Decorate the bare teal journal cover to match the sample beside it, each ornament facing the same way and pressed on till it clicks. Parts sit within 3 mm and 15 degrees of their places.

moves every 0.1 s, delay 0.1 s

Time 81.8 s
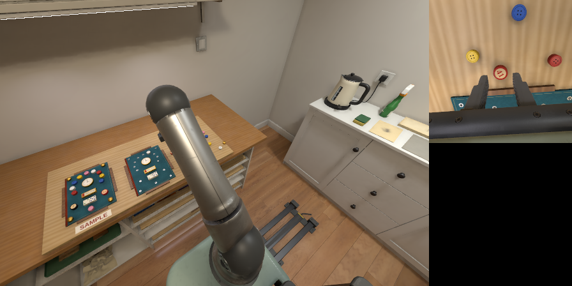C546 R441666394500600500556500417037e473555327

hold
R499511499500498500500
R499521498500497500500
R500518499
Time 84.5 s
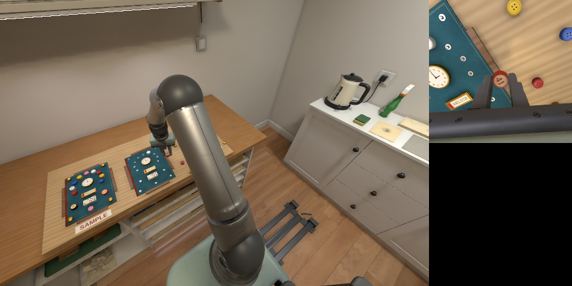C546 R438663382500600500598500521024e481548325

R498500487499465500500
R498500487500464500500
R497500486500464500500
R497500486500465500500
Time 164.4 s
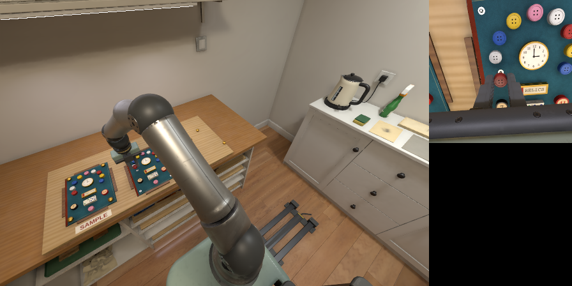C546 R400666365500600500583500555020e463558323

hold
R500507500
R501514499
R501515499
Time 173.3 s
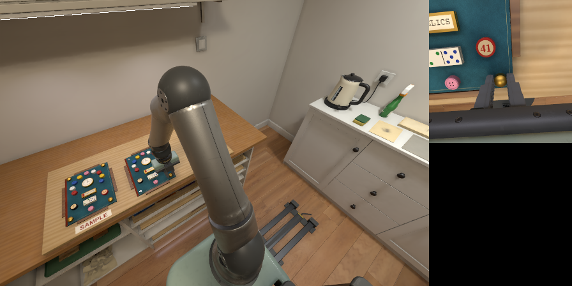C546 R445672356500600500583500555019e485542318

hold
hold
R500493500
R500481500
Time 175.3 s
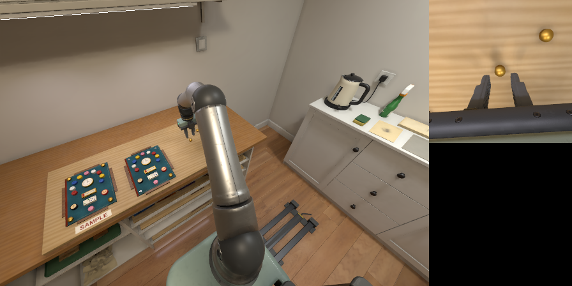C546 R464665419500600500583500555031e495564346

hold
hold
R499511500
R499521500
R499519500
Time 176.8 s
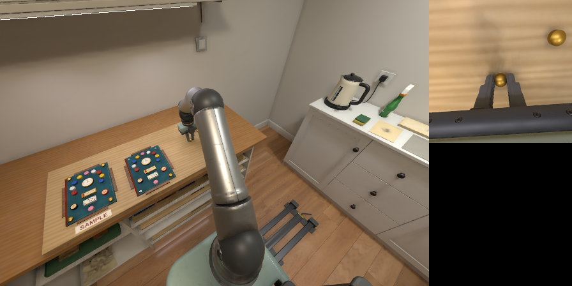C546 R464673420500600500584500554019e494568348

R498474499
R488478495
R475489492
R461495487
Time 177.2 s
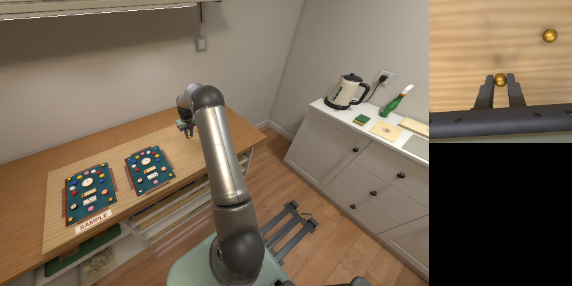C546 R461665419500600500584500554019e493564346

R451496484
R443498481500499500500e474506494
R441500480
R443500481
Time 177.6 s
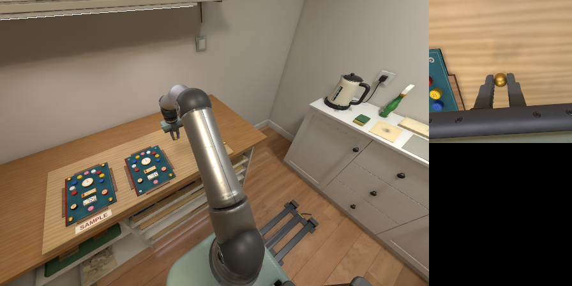C546 R441664412500600500584500555019e484566343

R447500482
R458502486
R470504490
R485505495
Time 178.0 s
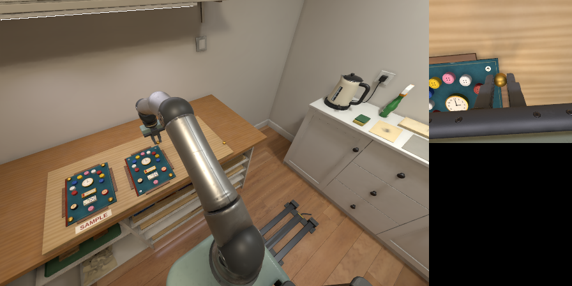C546 R418664405501600500583500555019e471571340

R496506498
R500504500
hold
R500500500
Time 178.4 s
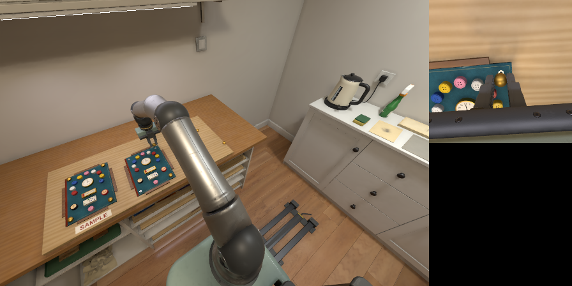C546 R414666403500600500583500555019e469573340

hold
R500501500
R501507500
R502514500
R502516500
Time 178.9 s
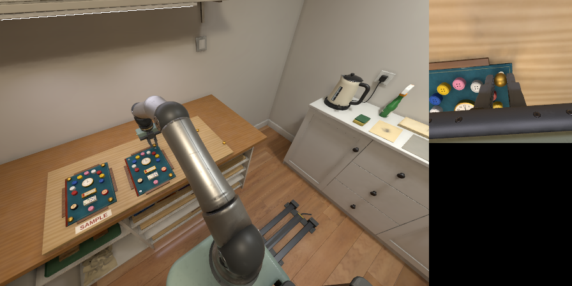C546 R414668403500600500583500555019e469574340

R501513500
R500510500
R500510500
R500511500
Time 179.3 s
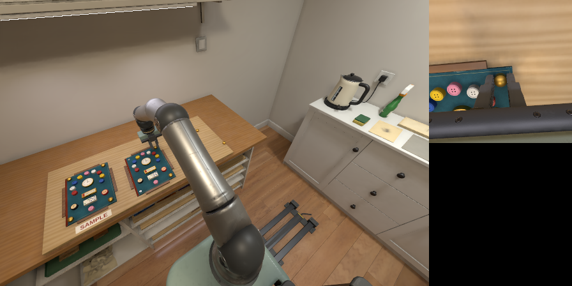C546 R414672403500600500583500555019e468575342

R500508500
R500501500
R500495500
R501494500
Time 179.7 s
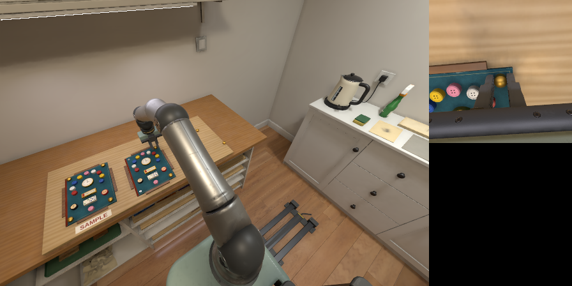C546 R414672403500600500583500555019e468576341

hold
hold
R500501500
R500504500500500500510
R500504500500500500506
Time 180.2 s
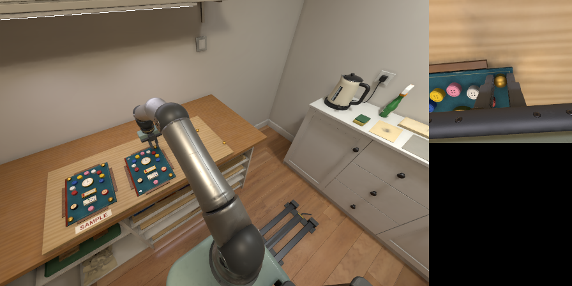C546 R414671403500600500583500555019e468575341

hold
hold
R500498500
R500487500
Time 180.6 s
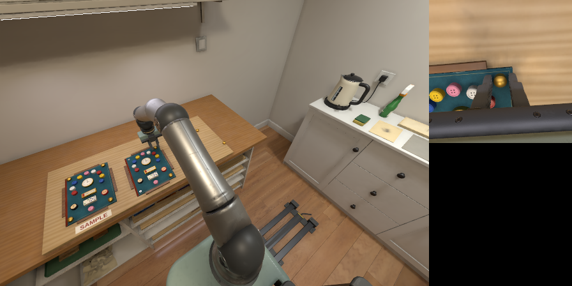C546 R414672403500600500583500555025e468575341

R501477501500500500506
R509479506
R518486513
R529491520
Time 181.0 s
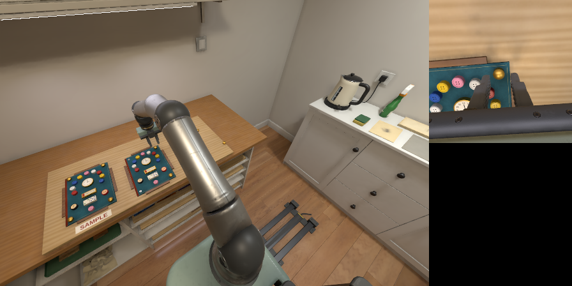C546 R416665404500600500583500555031e470572340

R537493525
R543496529
R545499531
R546501531
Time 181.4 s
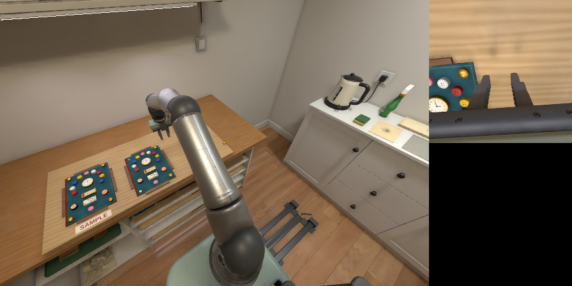C546 R431662415500600500583500555031e478571344

R545500530
R545500530
R545500531
R544501530
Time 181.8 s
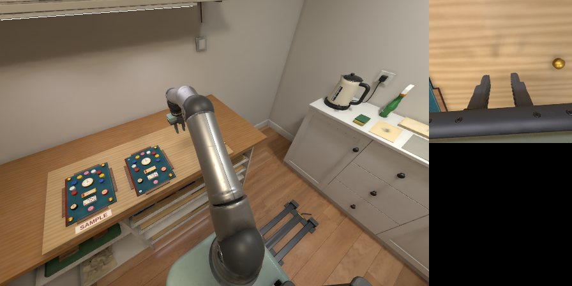C546 R449662426500600500583500555031e488574350

R540501527
R532503521
R522505515
R511508508
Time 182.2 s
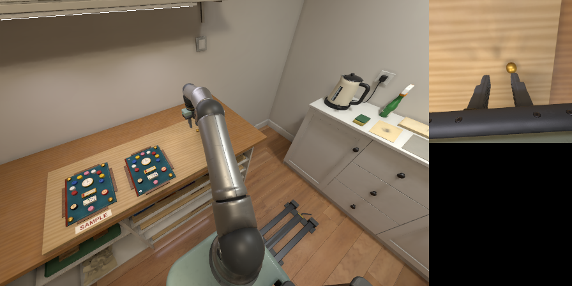C546 R468662439500600500583500555031e496582356

R503510503
R500507500
hold
R500500500
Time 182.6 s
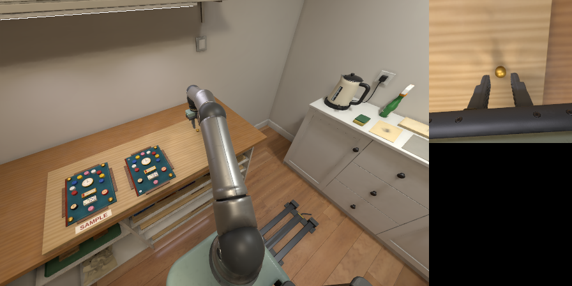C546 R473666442500600500583500555031e497585358

hold
R500502500
R500511500
R500520500
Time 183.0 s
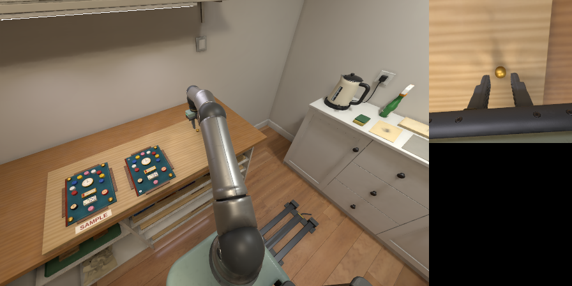C546 R472667442500600500583500555031e497585358

R500518500
R500510500
R500504501
hold
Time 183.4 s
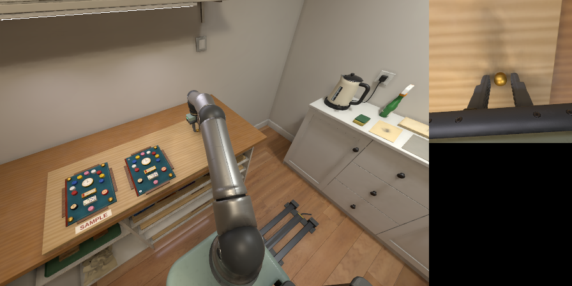C546 R473673442500600500583500555031e497588359

hold
R500500500500500500469
hold
hold
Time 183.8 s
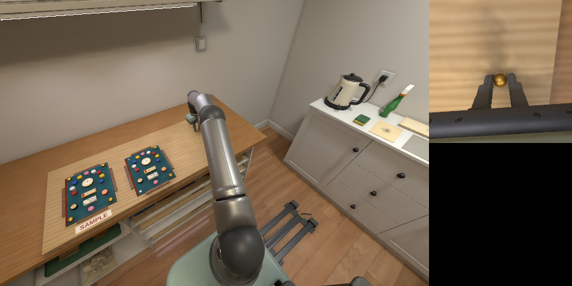C546 R473673442500600500583500555019e497588359

hold
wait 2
R500487500
R498475498
R490477492
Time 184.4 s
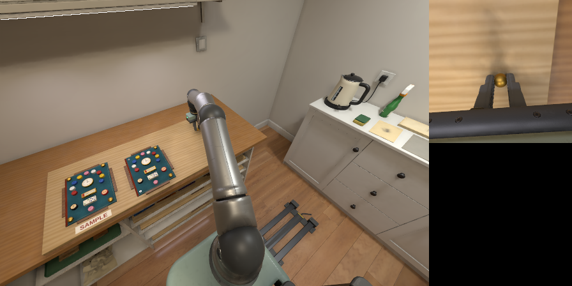C546 R473669442500600500583500555019e497587359

R479488486
R466493478
R457495471e484482487
R451497467
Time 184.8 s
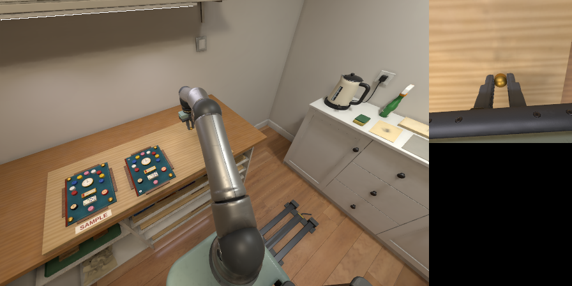C546 R461664434500600500583500555019e493579355

R450499466
R448500465
R448501464
R448500465
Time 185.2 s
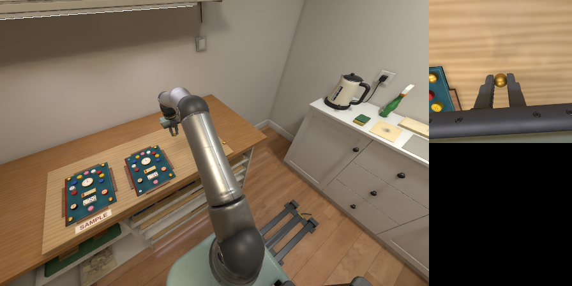C546 R441663421500600500583500555019e483573348

R449500465
R449500466
R448499466
R448500465
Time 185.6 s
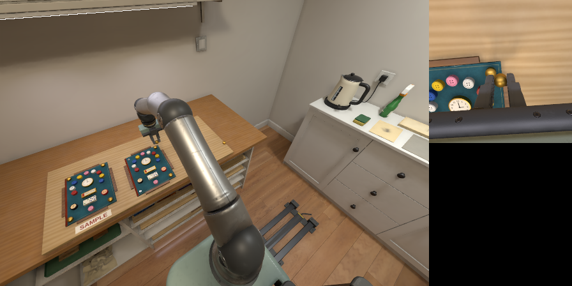C546 R415663404500600500584500555019e471571341

R449501465
R451500467
R455500470
R464502475
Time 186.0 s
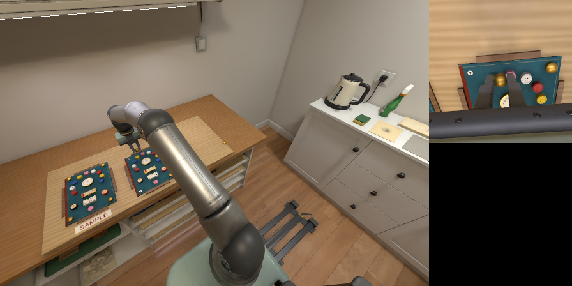C546 R392663389500600500583500555019e459575334

R474504483
R487505491
R496506498
R500504500
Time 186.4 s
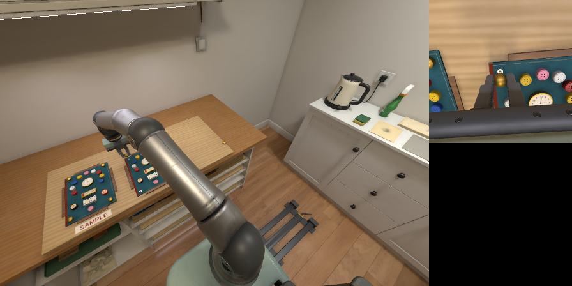C546 R383665382500600500584500555019e452580330

hold
hold
R500508500
R500515500
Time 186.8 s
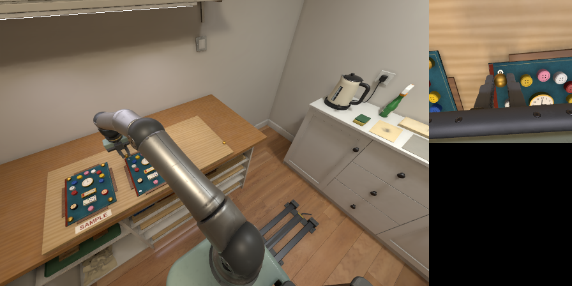C546 R383666382500600500583500555019e452580330

R500516500
R500512500
R500510500
R500509500
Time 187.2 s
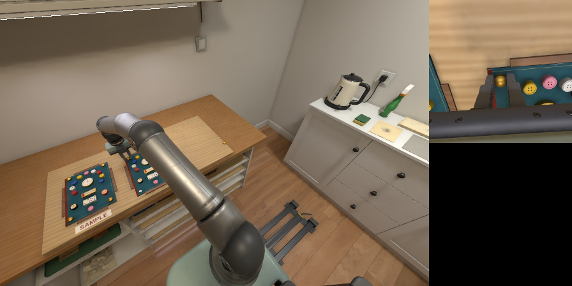C546 R383672383500600500583500555019e451583331

R500510500
R500509500
R500502500
R500496500
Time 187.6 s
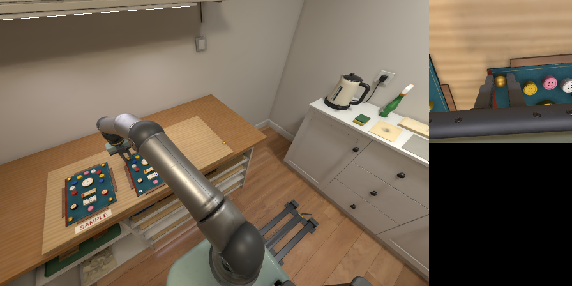C546 R383672383500600500583500555019e450583331

R500495500
hold
R500498500
hold
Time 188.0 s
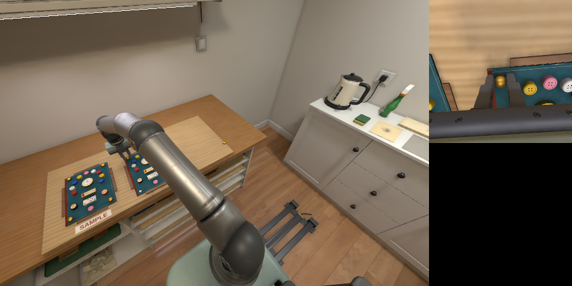C546 R383671382500600500583500555019e451582331

R500499500
R500502500
R500504500500500500510
R500503500500500500506
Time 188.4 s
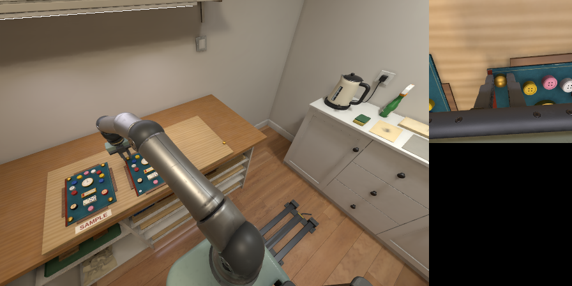C546 R383671382500600500583500555019e451582331

hold
hold
R500498500
R500488500
R502478500500500500506
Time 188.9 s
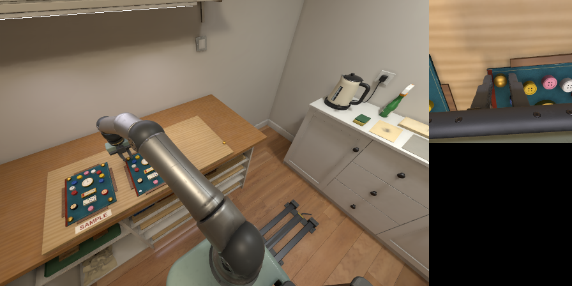C546 R383672382500600500583500555025e451583331

R512479503
R525485506
R539490510
R550493512
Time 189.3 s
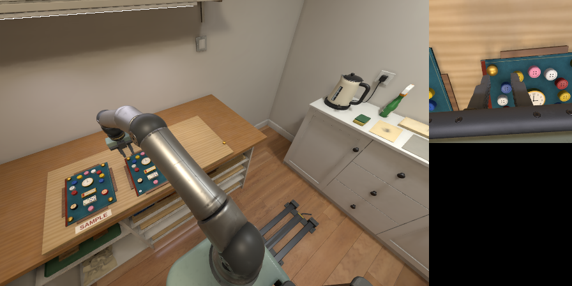C546 R388663384500600500583500555031e455575330

R557496514
R559499515e536475508
R560500515
R560500515
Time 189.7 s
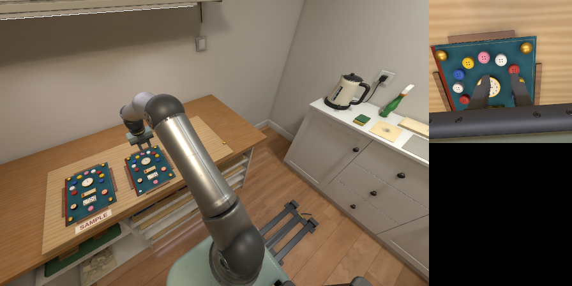C546 R413662390500600500584500555031e470562333

R560500514
R560500515
R561499515
R560500514
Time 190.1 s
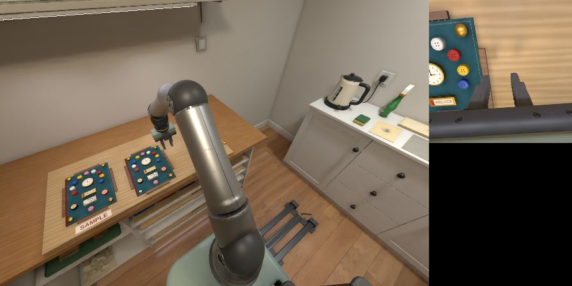C546 R440662396500600500583500555031e485555334

R560500515
R560500515
R560500515
R560500514
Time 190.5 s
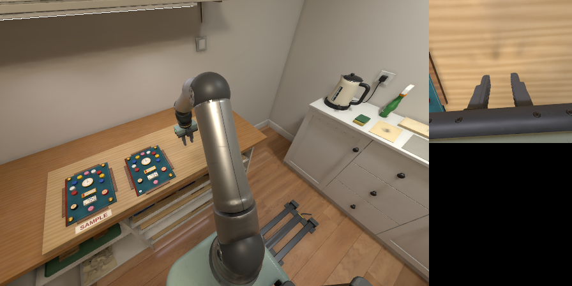C546 R467662402500600500583500555031e498551335

R560500514
R560500515
R558500515
R553501513
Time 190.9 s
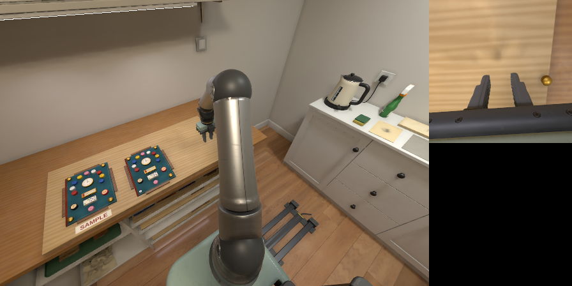C546 R494662409500600500583500555031e511551337

R542503510
R530505507
R516508504
R505510501
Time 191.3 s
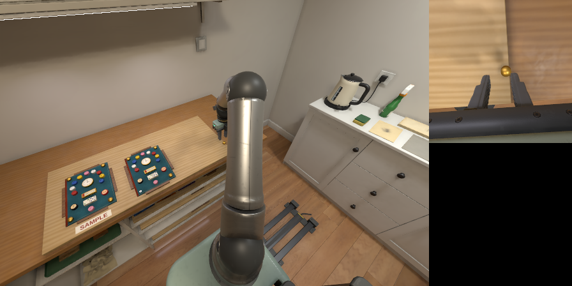C546 R512663413500600500583500555031e520553339

R500507500
R499502500
hold
hold
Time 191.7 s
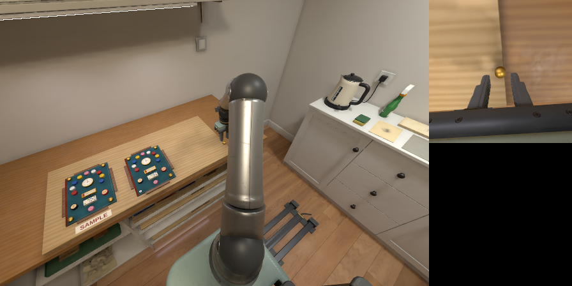C546 R514666414500600500583500555031e520554340

R500511500
R501521499
R500519499
R500509500
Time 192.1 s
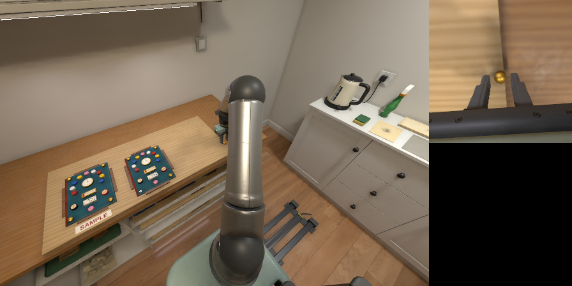C546 R515672413500600500583500555031e520556342

R500504500
hold
hold
R500500500500500500469
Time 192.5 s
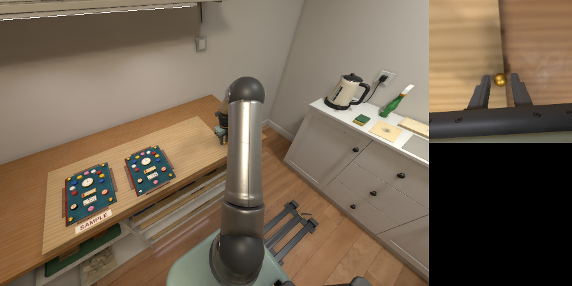C546 R515673413500600500583500555031e520557343

hold
hold
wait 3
R500487500
R498475499
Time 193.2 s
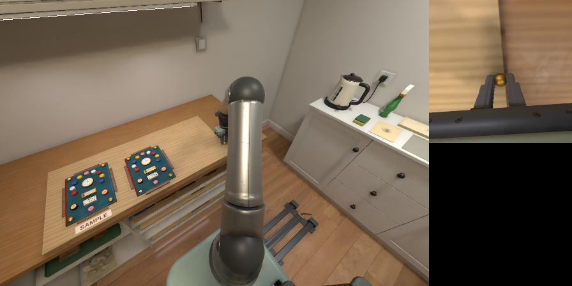C546 R515673413500600500583500555019e520557343

R491477493
R481488486
R470493477
R462495470
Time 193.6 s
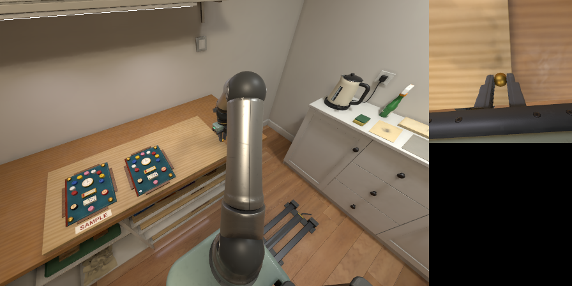C546 R512665411500600500584500555019e518552338

R457497466e484485482
R455499464
R455500464
R453500464
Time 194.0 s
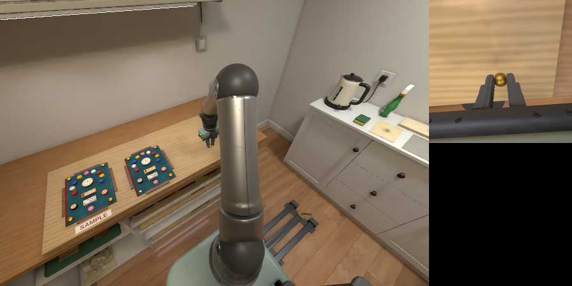C546 R492663396500600500584500555019e510545330

R454500464
R454500463
R454500464
R455500464
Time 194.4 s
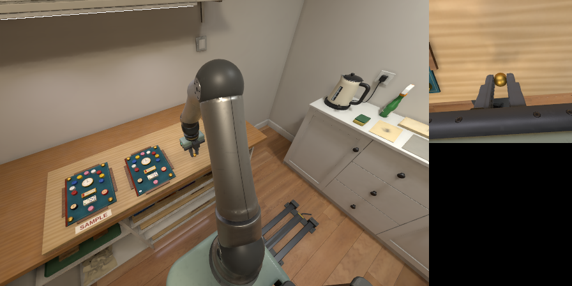C546 R471663380500600500584500555019e500540323

R455500464
R454500464
R454500464
R454500464
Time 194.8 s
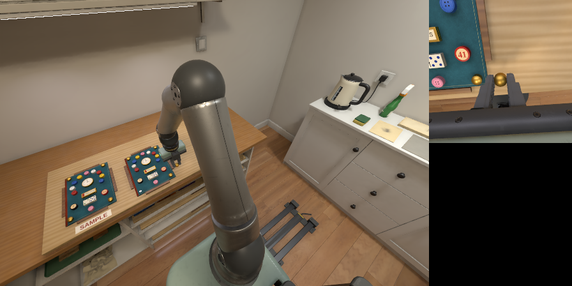C546 R450663364500600500583500555019e491539316

R454500465
R455500465
R457500465
R459500468
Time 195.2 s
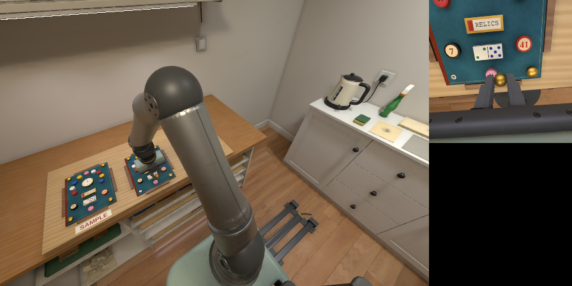C546 R429663348500600500584500555019e480540311

R467502475
R477503482
R489505491
R496506497
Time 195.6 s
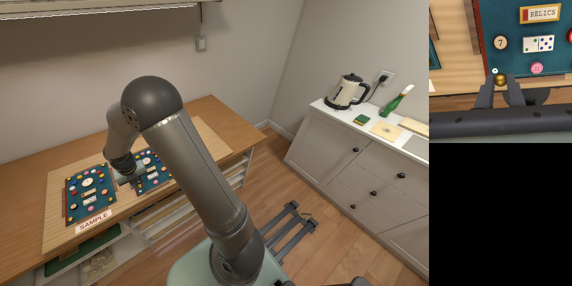C546 R415664336500600500584500555019e472542307

R500504500
hold
hold
hold
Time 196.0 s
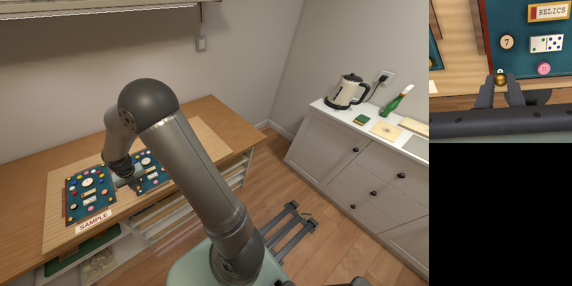C546 R414666336500600500583500555019e471543307

R499508500
R499516500
R499517501
R500513500
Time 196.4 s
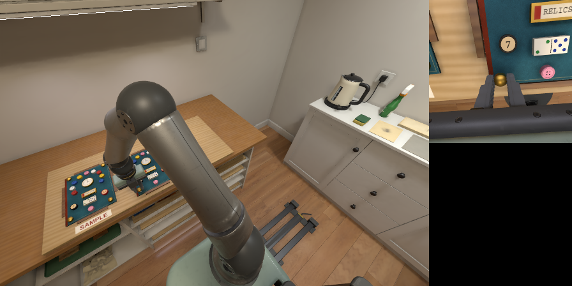C546 R414670336500600500583500555019e469544308

R500510500
R500509500
R500510500
R500509500
R500503500
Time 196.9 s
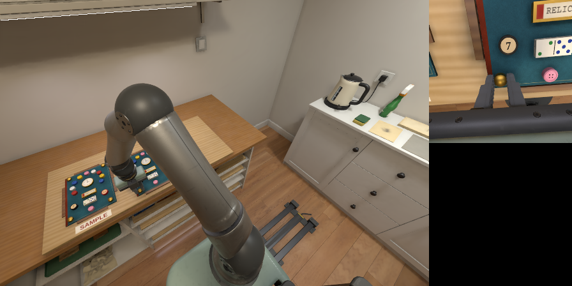C546 R413672336500600500583500555019e467546310

R500497500
R500496500
R500496500
hold
